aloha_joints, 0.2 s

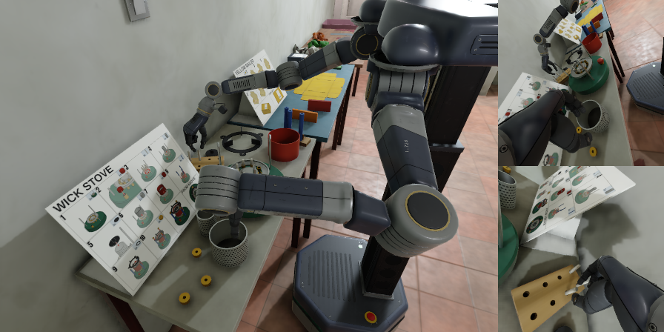R joints 10 63 -59 34 73 -52 -38, 681 -67 96, 0 0 -100, 66 75 0, 9, tips 15 30 124, 15 64 125, 6 44 74, -10 40 66, -21 39 60. L joints 84 71 -79 80 106 -91 -80, 405 400 204, 0 0 -100, -25 97 0, 39, tips 15 -20 124, 23 -73 126, 6 -74 126, -10 -40 65, -21 -39 60. Torso joints 631. Base. Camera 265 828 700, 18 -78 -59, -98 -20 -4
[1.468, 1.233, -1.377, 1.393, 1.843, -1.587, -1.402, 0.40, 0.015, -0.020, 0.124, 0.023, -0.073, 0.126, 0.006, -0.074, 0.126, -0.010, -0.040, 0.065, -0.021, -0.039, 0.060, 0.182, 1.101, -1.036, 0.599, 1.271, -0.908, -0.670, 0.09, 0.015, 0.030, 0.124, 0.015, 0.064, 0.125, 0.006, 0.044, 0.074, -0.010, 0.040, 0.066, -0.021, 0.039, 0.060, 0.631, 0.000, 0.000, 0.000]

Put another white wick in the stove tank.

[1.469, 1.233, -1.377, 1.393, 1.843, -1.587, -1.402, 0.41, 0.014, -0.019, 0.124, 0.023, -0.073, 0.126, 0.006, -0.074, 0.126, -0.010, -0.040, 0.065, -0.021, -0.039, 0.060, 0.168, 1.085, -1.025, 0.565, 1.276, -0.883, -0.703, 0.09, 0.015, 0.029, 0.124, 0.015, 0.064, 0.125, 0.006, 0.044, 0.074, -0.010, 0.040, 0.066, -0.021, 0.039, 0.060, 0.631, 0.000, 0.000, 0.000]
